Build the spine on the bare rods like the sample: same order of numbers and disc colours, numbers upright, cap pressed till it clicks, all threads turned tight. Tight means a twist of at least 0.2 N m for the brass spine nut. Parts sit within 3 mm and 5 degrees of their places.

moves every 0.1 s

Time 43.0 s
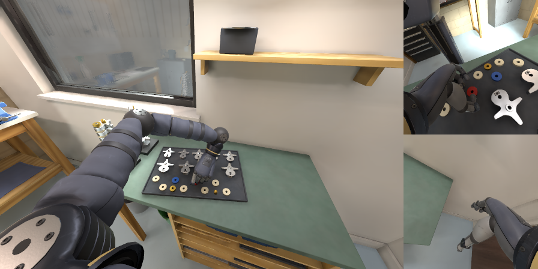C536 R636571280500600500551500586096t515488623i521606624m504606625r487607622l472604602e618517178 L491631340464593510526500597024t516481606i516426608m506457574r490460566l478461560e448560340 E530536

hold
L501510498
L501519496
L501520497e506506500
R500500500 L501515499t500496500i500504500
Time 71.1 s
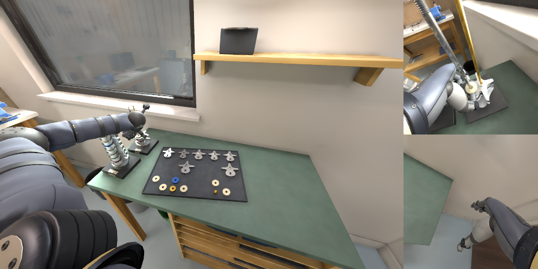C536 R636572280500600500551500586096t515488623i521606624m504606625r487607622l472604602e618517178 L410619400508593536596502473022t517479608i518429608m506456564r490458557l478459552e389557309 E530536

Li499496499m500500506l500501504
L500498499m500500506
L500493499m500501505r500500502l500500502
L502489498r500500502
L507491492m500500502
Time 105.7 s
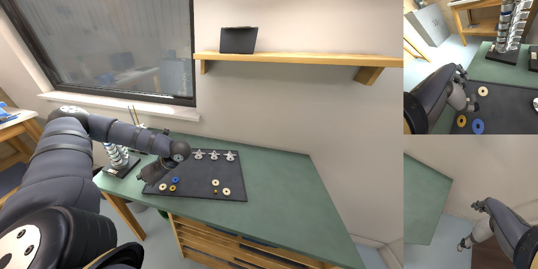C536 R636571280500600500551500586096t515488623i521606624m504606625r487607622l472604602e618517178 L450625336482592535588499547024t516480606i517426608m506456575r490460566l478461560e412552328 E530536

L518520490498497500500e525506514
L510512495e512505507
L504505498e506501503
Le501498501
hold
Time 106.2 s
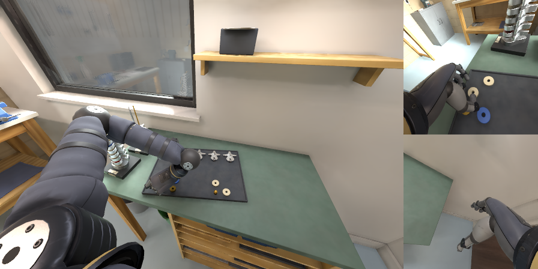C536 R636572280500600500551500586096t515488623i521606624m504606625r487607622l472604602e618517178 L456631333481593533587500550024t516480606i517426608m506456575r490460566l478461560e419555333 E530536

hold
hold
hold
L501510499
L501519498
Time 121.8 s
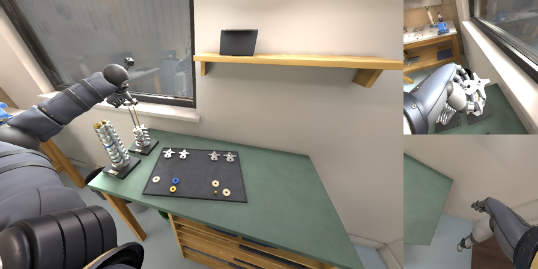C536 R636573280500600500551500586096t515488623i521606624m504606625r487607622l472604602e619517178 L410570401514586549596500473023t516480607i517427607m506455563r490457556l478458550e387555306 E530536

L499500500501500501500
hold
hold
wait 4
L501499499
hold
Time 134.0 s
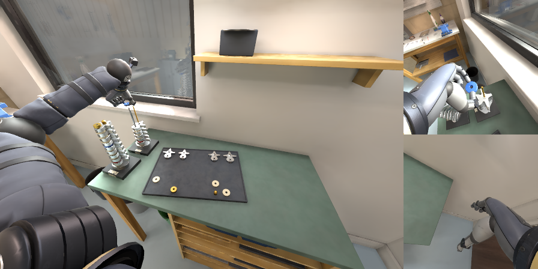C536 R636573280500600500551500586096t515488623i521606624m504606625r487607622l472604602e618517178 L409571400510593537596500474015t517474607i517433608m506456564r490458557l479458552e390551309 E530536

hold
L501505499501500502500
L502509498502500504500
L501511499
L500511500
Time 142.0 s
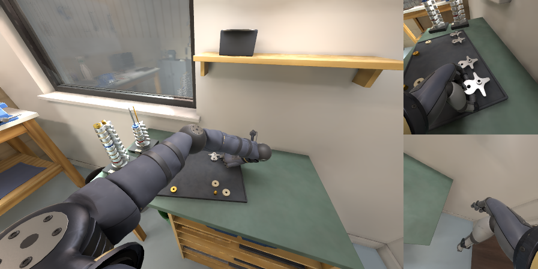C536 R636573280500600500551500586096t515488623i521606624m504606625r487607622l472604602e618517179 L537641375504589545600500492022t516479607i517428606m506457571r490460563l479461558e491569331 E530536

Lt500493499i501506499m500500497r500500497l501500498
Lt501490497i502510497m500500497r500500497l500500498
L500501500t501488496i502512497m500500497r500500497l500500498
Lm500500497l500500498
Lm500500497r500499498l500499498
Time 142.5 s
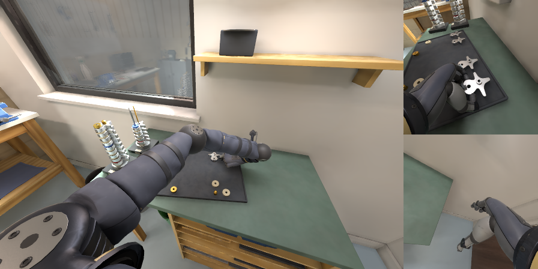C536 R636573280500600500551500586096t515488623i521606624m504606625r487607622l472604602e618517179 L537641375504589545600500492022t516479607i517428607m506456565r490460559l479461553e491569331 E530536

Lr500499498l500499498
Lm500499498
hold
Lm500499499r499499499l500499499
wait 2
L500490500r500498499
L500480500
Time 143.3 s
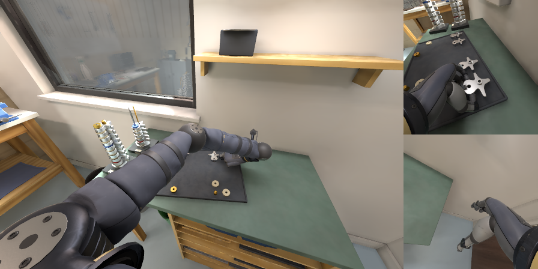C536 R636573280500600500551500586096t515488623i521606624m504606625r487607622l472604602e618517178 L537638375504589545600500492022t516479607i517428607m506455563r490458556l478459551e491568331 E530536

L498476501
L495476502
L487475505500501500500
L477473509500502499500
L466468513500503498500
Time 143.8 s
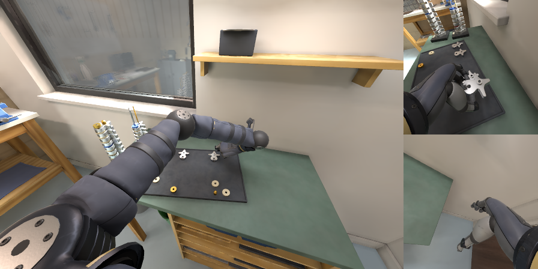C536 R636573280500600500551500586096t515488623i521606624m504606625r487607622l472604602e618517178 L530624378506589545599499489022t516479607i517428607m506455563r490457556l478459551e482559335 E530536

L458464516499504498500
L453463516499504498500
L451464515499504499500
L450466514500504500500e446474499
L449467514502503500500e447478495
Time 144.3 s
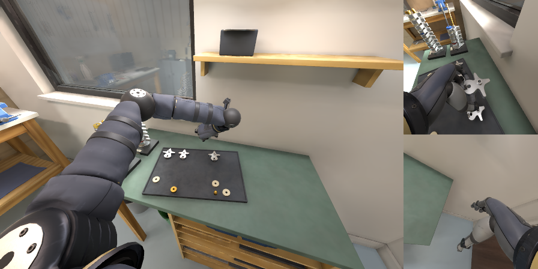C536 R636573280500600500551500586096t515488623i521606624m504606625r487607622l472604602e618517178 L507607385511589544598496482022t516479607i517428607m506455563r490457556l478459551e453544339 E530536

L448468513503503500500
L448469512503503501500
L447469511503502502500
L447470510503502502500
L447471509503502501500
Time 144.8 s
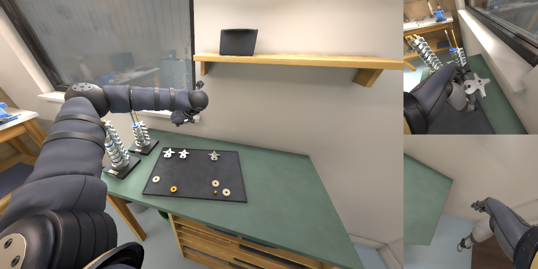C536 R636573280500600500551500586096t515488623i521606624m504606625r487607622l472604602e618517178 L475588392513587548597499476022t516479607i517428607m506455563r490457556l478459551e424538332 E530536

L446472509502502501500
L445472509
L444474508501501500500
L443477508
L442481508501500501500e466514475
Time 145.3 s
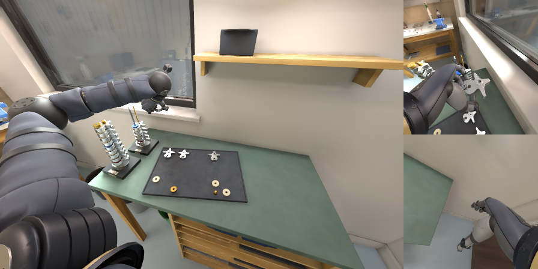C536 R636573280500600500551500586096t515488623i521606624m504606625r487607622l472604602e618517178 L444574397514586549596499474022t516479607i517428607m506455563r490457556l478459551e401543319 E530536

L440485508501500501500e471515476
L441489507
L444493506501500500500
L450496506i502512495
L462499504
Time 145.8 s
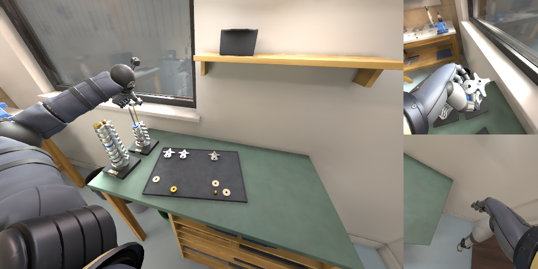C536 R636572280500600500551500586096t515488623i521606624m504606625r487607622l472604602e619517178 L414570401514585550596500473022t516479607i517428607m506455563r490457556l478459551e388553308 E530536

L476499503
L488499502
hold
hold
L500500499
hold
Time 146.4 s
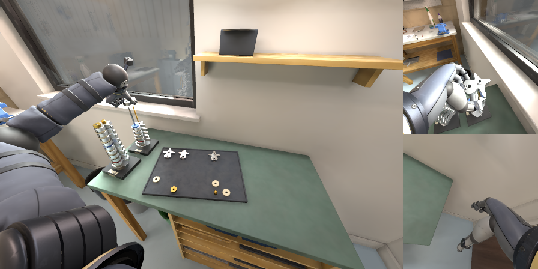C536 R636573280500600500551500586096t515488623i521606624m504606625r487607622l472604602e618517178 L410570401514585550596500473022t516479607i517428607m506455563r490457556l478459551e386555305 E530536

hold
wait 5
L502504499
L503508499
L502510499
L501509499t502488497
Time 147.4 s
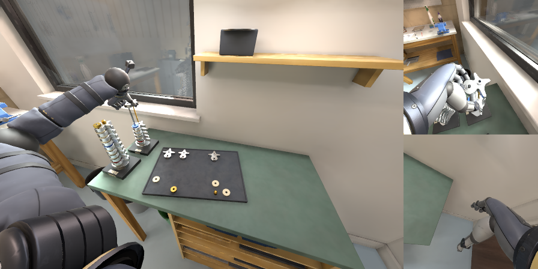C536 R636573280500600500551500586096t515488623i521606624m504606625r487607622l472604602e618517178 L410572401514585550596500474022t516479607i517428607m506455563r490457556l478459551e386556305 E530536

L500508500
L500507500
L500505500
hold
hold
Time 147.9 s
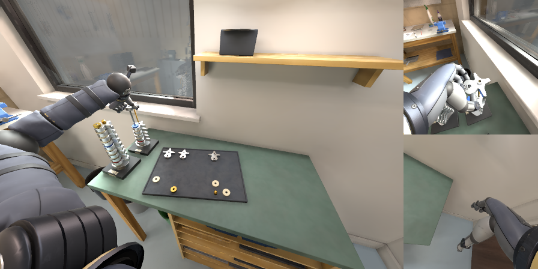C536 R636573280500600500551500586096t515488623i521606624m504606625r487607622l472604602e618517178 L410576401514585550596500474022t517479607i517428607m506455563r490457556l478459551e386557305 E530536

hold
hold
L500508499
L501518499
L500529500
L500536500
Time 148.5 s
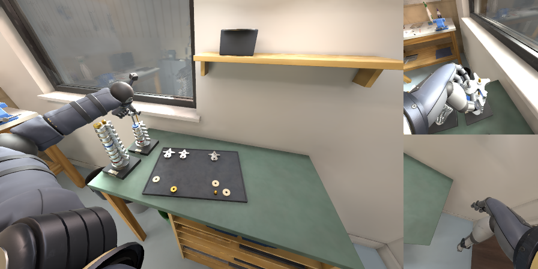C536 R636573280500600500551500586096t515488623i521606624m504606625r487607622l472604602e618517178 L410586401514585550596500474022t517479607i517428607m506455563r490457556l478459551e385558304 E530536

L500536500
L500530500
L500522499
L500515499t501491498i501509496
L500508500t500497499i500503499
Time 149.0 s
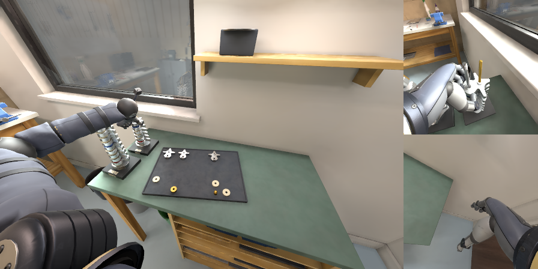C536 R636573280500600500551500586096t515488623i521606624m504606625r487607622l472604602e618517178 L410598401514585550596500474022t517479607i517428607m506455563r490457556l478459551e384560302 E530536

L500504500t500501500i500499500
Lt499502500i500498500
L500501500500500501500t498503500i500497500
Lt498504500i500496500
L500500500t499505502i499495502m500501505r500502504l500500503
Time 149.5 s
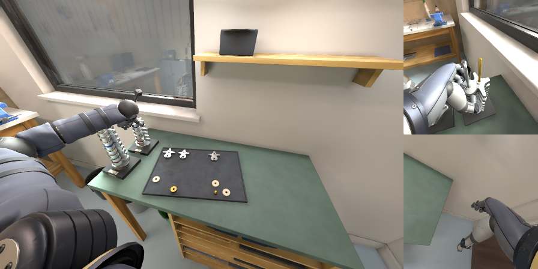C536 R636573280500600500551500586096t515488623i521606624m504606625r487607622l472604602e618517178 L410600401513585550596501474028t515482607i517424607m506455563r490457556l478459551e384560303 E530536

Lt500503501m500501506r500501504l500501503
Lm500500506r500502507l501502506
L500496500m500500506
L500487500m500500503r500500504l500500503
L499477498m500500504r500500502l500500502
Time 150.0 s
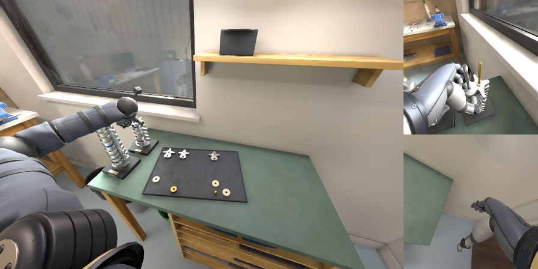C536 R636573280500600500551500586096t515488623i521606624m504606625r487607622l472604602e618517178 L410596401513585551596501474032t516485608i516421609m506456572r490459564l478460558e384560302 E530536

L498468493r500500502
L497463488t501495498i500505498l501501502
L499461485r500500501
L506463483
L519467478499501500500t500498499i500502499m500500499l500500499
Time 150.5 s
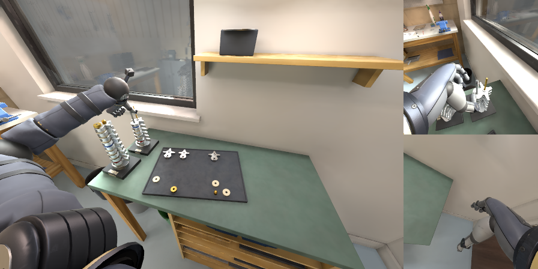C536 R636572280500600500551500586096t515488623i521606624m504606625r487607622l472604602e619517179 L412576393513585551596501473025t516481606i516425607m506456574r490460566l479461560e383560301 E530536

L532473473t499500500i500501500m500501500l500499500
L543479470498501501500t500499500i500502500
L546485471497501501500t500501500i500500501
L540491476496501501500t501500500
L531496482e511483511
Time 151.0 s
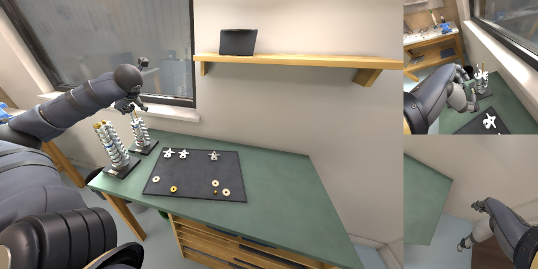C536 R636573280500600500551500586096t515488623i521606624m504606625r487607622l472604602e618517179 L431567380513587547596501472024t516480606i516426608m506457574r490460566l479461560e387554307 E530536

L524498487497501500500
L521498488497501500500m500499500
L525501487497501500500e511479508
L531501484497501501500e513470508
L540505479496501501500e522464512
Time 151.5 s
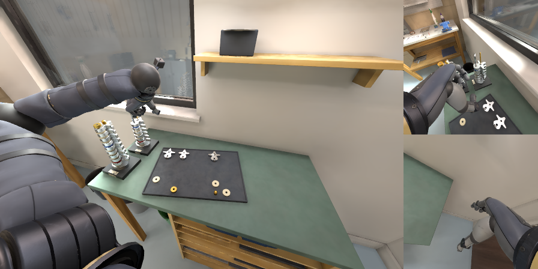C536 R636573280500600500551500586096t515488623i521606624m504606625r487607622l472604602e619518178 L447568370513590542595501470024t517480606i516426608m506456574r490460566l479461560e393543311 E530536

L550512475494501502500e532462518
L554520475493502502500e539466521
L554528477494502501500e543474523
L551536480495502500500e545483524
L547542482497503500500e547492524
